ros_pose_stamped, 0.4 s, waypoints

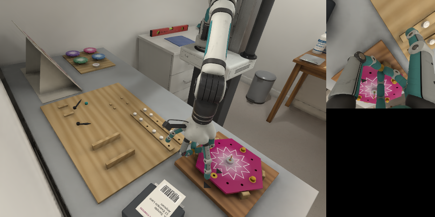R 583 397 873, 0 -1 -100, -100 1 0, 10, tips 0 -12 132, 90 -29 145, 8 11 132, -7 11 132, -89 -29 145. Base. Camera 975 635 1378, -56 -57 -60, -75 65 8
pose: {position: {x: 0.5826, y: 0.3966, z: 0.8733}, orientation: {x: 0.703, y: -0.711, z: 0.002, w: 0.003}}
gripper: {position: 0.0098}
thumb: {thumb_x: 0.0000, thumb_y: -0.0120, thumb_z: 0.1320}
index: {index_x: 0.0898, index_y: -0.0293, index_z: 0.1445}
middle: {middle_x: 0.0083, middle_y: 0.0109, middle_z: 0.1321}
ring: {ring_x: -0.0074, ring_y: 0.0108, ring_z: 0.1322}
little: {little_x: -0.0887, little_y: -0.0292, little_z: 0.1453}
base: {forward: 0.0000, left: 0.0000, turn_left: 0.000}

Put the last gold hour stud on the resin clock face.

pose: {position: {x: 0.5795, y: 0.4827, z: 0.8758}, orientation: {x: 0.703, y: -0.711, z: 0.000, w: 0.001}}
gripper: {position: 0.0000}
thumb: {thumb_x: 0.0000, thumb_y: -0.0002, thumb_z: 0.1222}
index: {index_x: 0.0903, index_y: -0.0294, index_z: 0.1443}
middle: {middle_x: 0.0013, middle_y: 0.0017, middle_z: 0.1235}
ring: {ring_x: -0.0006, ring_y: 0.0008, ring_z: 0.1240}
little: {little_x: -0.0891, little_y: -0.0291, little_z: 0.1451}
base: {forward: -0.0001, left: 0.0001, turn_left: 0.000}
